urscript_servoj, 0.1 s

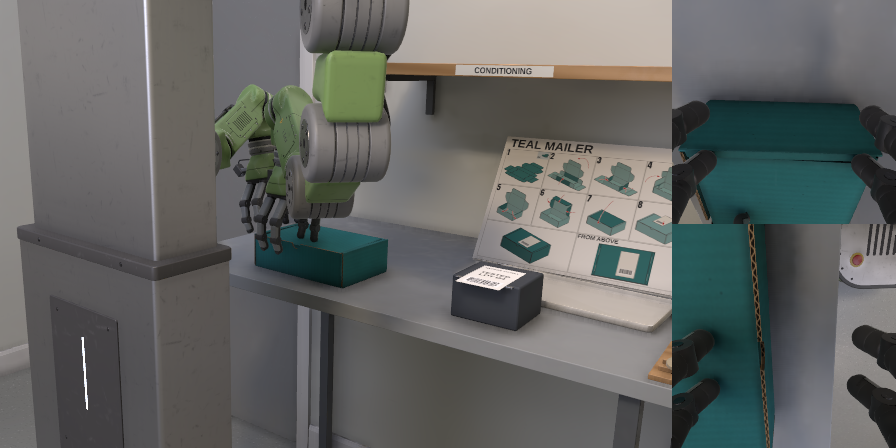R joints -50 9 40 65 117 151 -12, 385 166 879, 2 1 -100, -100 1 -2, 88, tips 18 -52 146, 18 52 147, -18 52 146, -18 -54 145. L joints 21 -11 68 52 130 151 -79, 478 294 881, 0 -22 -98, 100 -1 0, 96, tips 18 56 147, 18 -56 147, -18 -55 147, -18 56 146. Torso joints 698. Base. Camera -608 -703 1211, 78 59 -22, 61 -79 2
servoj([-0.8776, 0.1657, 0.6951, 1.1400, 2.0429, 2.6269, -0.2041]) # right
rq_move(78) # right
set_thumb([0.018, -0.052, 0.146]) # right
set_index([0.018, 0.052, 0.147]) # right
set_middle([-0.018, 0.052, 0.146]) # right
set_ring([-0.018, -0.054, 0.145]) # right
servoj([0.3611, -0.1888, 1.1844, 0.9161, 2.2732, 2.6312, -1.3745]) # left
rq_move(61) # left
set_thumb([0.018, 0.056, 0.147]) # left
set_index([0.018, -0.056, 0.147]) # left
set_middle([-0.018, -0.055, 0.147]) # left
set_ring([-0.018, 0.056, 0.146]) # left
set_torso([0.698])
set_base([0.000, 0.000, 0.0000])

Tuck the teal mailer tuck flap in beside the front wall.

servoj([-0.8740, 0.1728, 0.7088, 1.1101, 2.0337, 2.6503, -0.2262]) # right
rq_move(77) # right
set_thumb([0.018, -0.051, 0.146]) # right
set_ring([-0.018, -0.051, 0.147]) # right
servoj([0.3537, -0.1874, 1.1508, 0.9306, 2.2810, 2.6031, -1.3483]) # left
rq_move(62) # left
set_middle([-0.018, -0.044, 0.149]) # left
set_ring([-0.018, 0.045, 0.148]) # left
set_torso([0.696])
set_base([0.000, 0.000, -0.0001])
